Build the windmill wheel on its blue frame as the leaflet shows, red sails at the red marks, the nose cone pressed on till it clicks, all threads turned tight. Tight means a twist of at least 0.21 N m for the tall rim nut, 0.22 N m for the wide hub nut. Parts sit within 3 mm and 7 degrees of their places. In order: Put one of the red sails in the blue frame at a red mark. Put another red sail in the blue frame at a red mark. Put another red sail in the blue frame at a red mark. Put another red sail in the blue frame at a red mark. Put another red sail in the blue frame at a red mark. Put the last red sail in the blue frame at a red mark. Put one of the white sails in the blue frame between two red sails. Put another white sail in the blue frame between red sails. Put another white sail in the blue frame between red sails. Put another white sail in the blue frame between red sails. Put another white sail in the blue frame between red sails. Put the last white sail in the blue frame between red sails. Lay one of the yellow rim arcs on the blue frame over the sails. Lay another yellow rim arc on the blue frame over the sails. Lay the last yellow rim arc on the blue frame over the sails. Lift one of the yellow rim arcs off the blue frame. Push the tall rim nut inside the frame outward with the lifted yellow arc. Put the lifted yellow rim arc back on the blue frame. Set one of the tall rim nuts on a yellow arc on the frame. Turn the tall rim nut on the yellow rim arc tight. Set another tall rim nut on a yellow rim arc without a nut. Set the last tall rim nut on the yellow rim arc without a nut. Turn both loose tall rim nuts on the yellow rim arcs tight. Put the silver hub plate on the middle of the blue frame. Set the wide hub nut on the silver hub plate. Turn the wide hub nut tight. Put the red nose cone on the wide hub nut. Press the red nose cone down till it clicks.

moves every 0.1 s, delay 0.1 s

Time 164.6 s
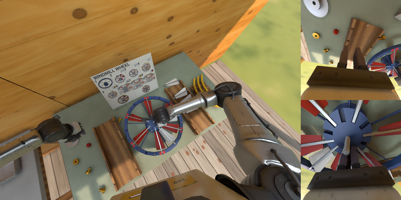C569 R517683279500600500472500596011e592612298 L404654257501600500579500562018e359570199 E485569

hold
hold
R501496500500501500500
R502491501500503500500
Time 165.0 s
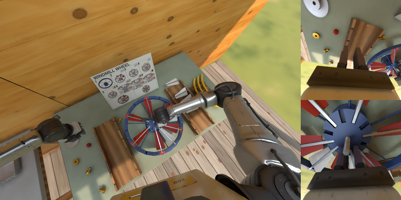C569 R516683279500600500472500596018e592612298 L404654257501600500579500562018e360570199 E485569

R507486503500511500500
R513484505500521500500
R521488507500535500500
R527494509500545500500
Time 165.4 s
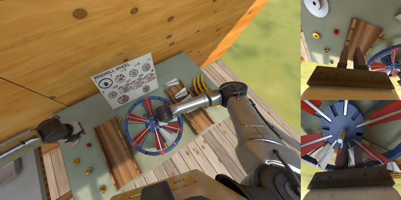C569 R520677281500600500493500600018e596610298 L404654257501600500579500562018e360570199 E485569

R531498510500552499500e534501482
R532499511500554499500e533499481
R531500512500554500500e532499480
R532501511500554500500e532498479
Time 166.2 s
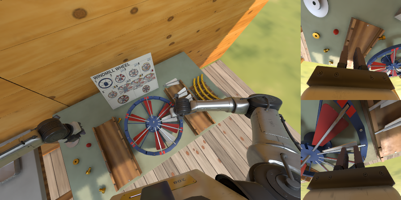C569 R547676290501600500600499504018e625609280 L404654257501600500579500562018e360570199 E485569

R532502511500554500500e523492481
R531504511500552500500e520492482
R529512510500549500500e515496484
R525519509500543500500
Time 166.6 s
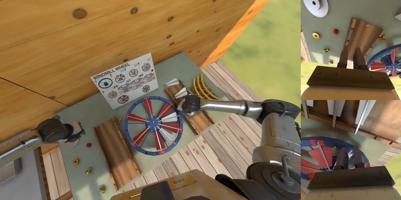C569 R559678295500600500576500436018e633606272 L404654257501600500579500562018e359570199 E485569

R518521506500532499500
R511516504500520499500
R504510502501509500500
R502504501
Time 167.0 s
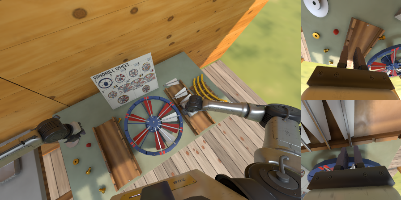C569 R565684297501600499552499414018e635607270 L404654257500600500579500562018e360570199 E485569

hold
hold
R500505500
R500511500
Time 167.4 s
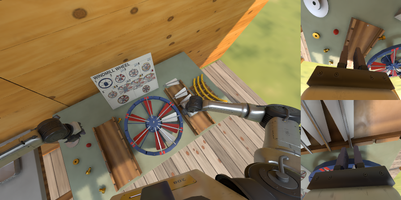C569 R565685297501600500551500414018e635607269 L404654257500600500579500562018e359570199 E485569

R500515499499500501500
R499515500
R500513500
R499509500
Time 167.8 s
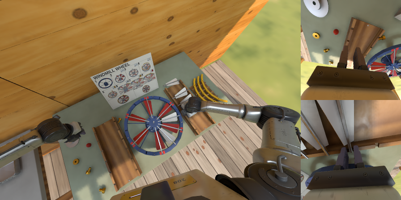C569 R565691297500600499551499414018e633610269 L404654257500600500579500562018e360570199 E485569

hold
hold
hold
R500501500500500500482
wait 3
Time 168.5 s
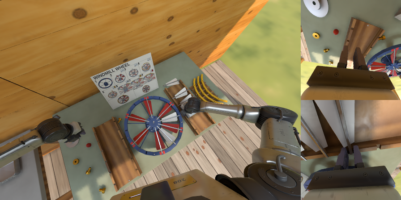C569 R565692297500600499551500414018e633610269 L404654257501600500579500562018e359570199 E485569

hold
hold
hold
hold
R501497499
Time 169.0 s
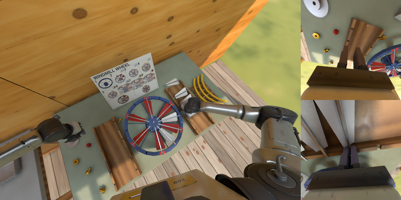C569 R565692297500600500551500414006e633611269 L404654257501600500579500562018e360570199 E485569

R501491499
R500485500
R500483501
R494479500500498500500
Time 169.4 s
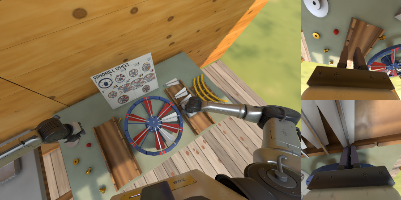C569 R565688296500600499551500414006e634609269 L404654257501600500579500562018e359570199 E485569

R485471498500494499500
R470467495501488499500e488499516
R453469492501481499500
R440476489501475499500
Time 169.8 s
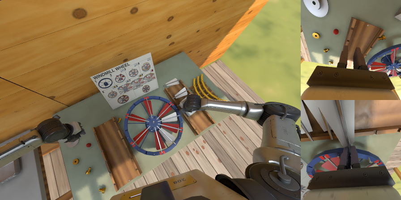C569 R557677295501600500561500421006e633607272 L404654257501600500579500562018e359570199 E485569

R433483488501473499500
R431490488501472499500e442524531
R431496488501472500500e437521529
R437503489502474500500e439518523
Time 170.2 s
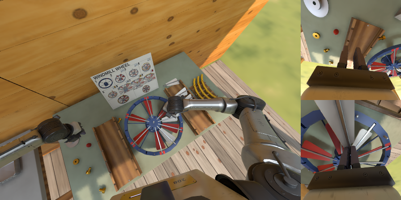C569 R526671290501600502589500454006e607618287 L404654257500600500579500562018e360570199 E485569

R447511490502479500500e448516514
R464517493501485500500
R482518497501492500500
R495514499
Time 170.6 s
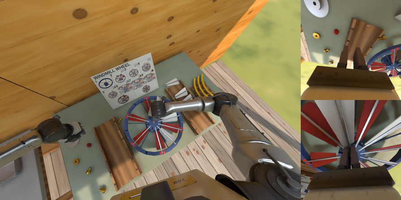C569 R510675287501600504597500475006e592623290 L404654257500600500579500562018e360570199 E485569

hold
R500501500500500500500
hold
R500500501
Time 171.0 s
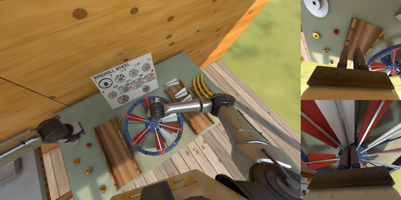C569 R510678287501600504597500476006e591624290 L404654257500600500579500562018e360570199 E485569

R500503501
R500507501
R499510500
R499509500
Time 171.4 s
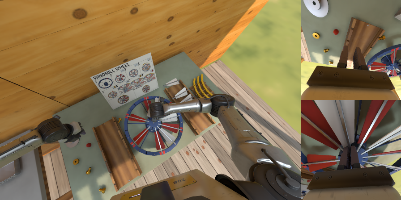C569 R510680287501600504597500476006e590625289 L404654257500600500579500562018e360570199 E485569

R500506499
R500504498
R500503498499500500500
R499501499498500500500
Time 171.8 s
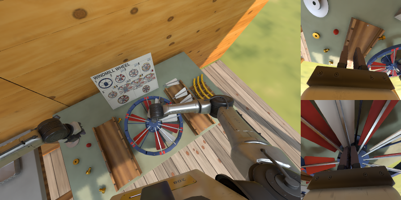C569 R510683286501600504597500476006e590626288 L404654257501600500579500562018e360570199 E485569

R499500500497500501500
R500500500497500501500
hold
R500500500499500500500
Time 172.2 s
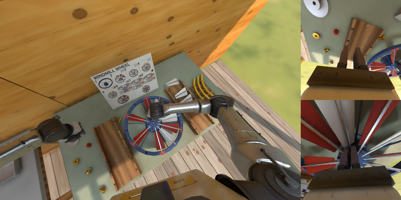C569 R510683286500600500597500476006e590626288 L404654257501600500579500562018e360570199 E485569

hold
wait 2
R500500501500500500512
hold
hold
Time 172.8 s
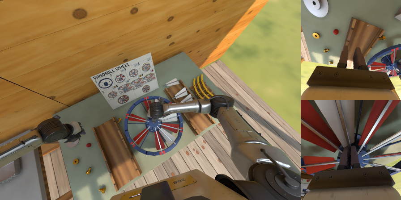C569 R509683286500600499597500476006e590626288 L404654257501600500579500562018e360570199 E485569

R500500500
hold
hold
R500497500
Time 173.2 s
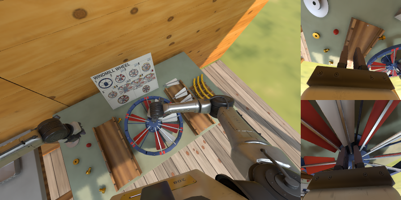C569 R509683286500600499597500476018e590626288 L404654257500600500579500562018e360570199 E485569

R501492500
R505484503500502500500
R513477507500506500500
R528477515500513500500
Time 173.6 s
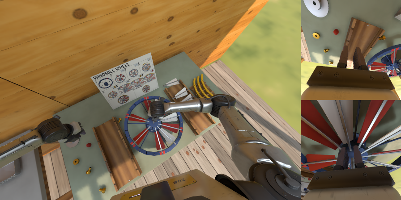C569 R512677288500600499596500472018e593624289 L404654257500600500579500562018e360570199 E485569

R543484523500521500500e542482495
R555492530500527500500e550479489
R560497533500529500500e551479484
R560502532500529499500e547480481
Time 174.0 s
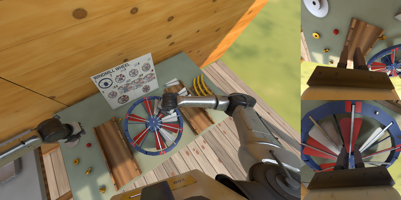C569 R529672297500600500584500446018e607618287 L404654257501600500579499562018e360570199 E485569

R557506531500528499500e540482482
R549514526500524500500e530487483
R538525520500518500500
R525529513500512500500
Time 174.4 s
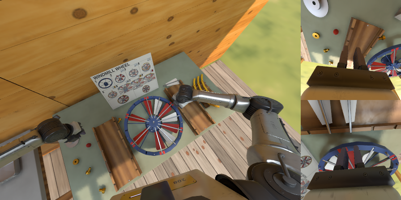C569 R552678310500600499557500418018e624611278 L404654257501600500579499562018e359570199 E485569

R513526507500507500500
R506516504
R503507502
hold
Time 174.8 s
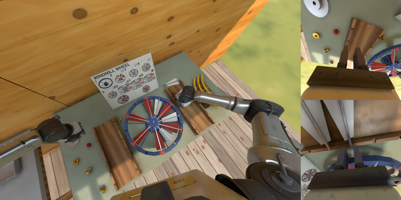C569 R556685312500600499551499414018e625612277 L404654257500600500579500562018e360570199 E485569

hold
hold
R499506499
R499511499500501500500
R499515499
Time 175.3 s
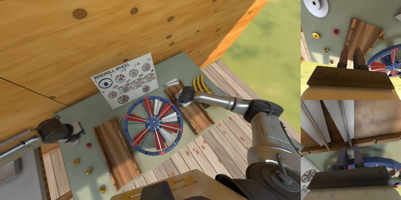C569 R556688311500600499551500414018e624614276 L404654257501600500579500562018e360570199 E485569

R499515500
R500512500501500500500
R500508500
R500504500
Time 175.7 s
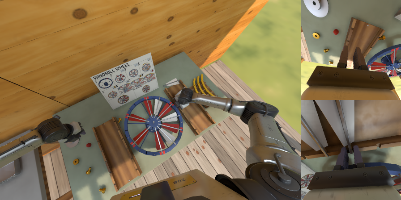C569 R556692312500600500551500414018e623616276 L404654257500600500579500562018e360570199 E485569

hold
hold
R500502500500500500482
hold
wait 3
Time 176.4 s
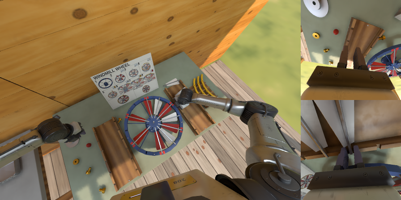C569 R556692312500600500551500414008e623616276 L404654257501600500579500562018e359570199 E485569

hold
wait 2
R499498500
R499492500
R500486500
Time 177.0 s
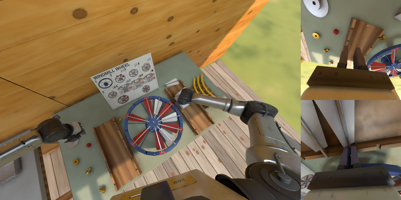C569 R556692311500600500551500414006e623616276 L404654257501600500579500562018e360570199 E485569

R501484500
R496479498500496499500
R488470495500489499500
R475463489500478500500e495489514
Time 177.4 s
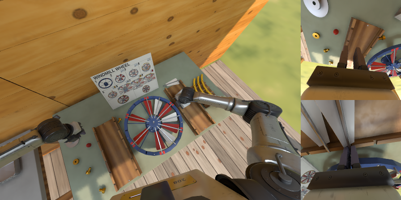C569 R555684311500600500554500416006e624612277 L404654257501600500579500562018e359570199 E485569

R463462482500465500500
R451467477501455499500
R445474474501450499500
R442482472501447499500
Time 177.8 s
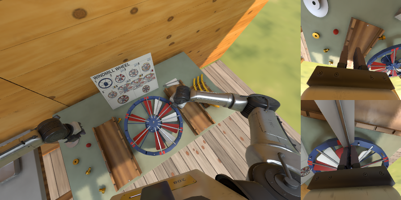C569 R542671304501600501584500446006e619611283 L404654257501600500579500562018e359570199 E485569

R442490472501445500500e451505527
R442498472502446500500
R444504473502448501500
R451513475501454501500
